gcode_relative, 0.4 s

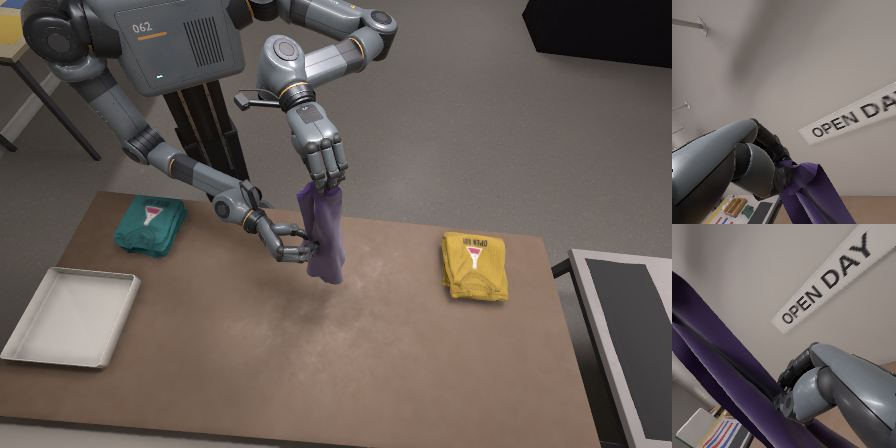R 622 78 416, 43 89 -11, 90 -44 1, 1, tips 18 39 123, 24 57 124, 6 56 125, -13 52 121. L 614 94 625, 53 -2 -85, -85 0 -53, 0, tips 16 -45 120, 25 -58 124, 6 -58 123, -13 -54 121. Base. Camera 908 -82 1085, -39 30 -87, 50 86 7

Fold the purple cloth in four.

T1 G91 G1 X0.0 Y0.0 Z0.0 A0.0 B0.0 C0.0 S12.9
T1 M100 (thumb) -0.2 -8.7 1.0
T1 M100 (index) 0.0 5.0 0.4
T1 M100 (middle) 0.0 5.5 0.5
T1 M100 (ring) -0.9 7.9 -1.0
T2 G91 G1 X-1.7 Y-2.3 Z0.1
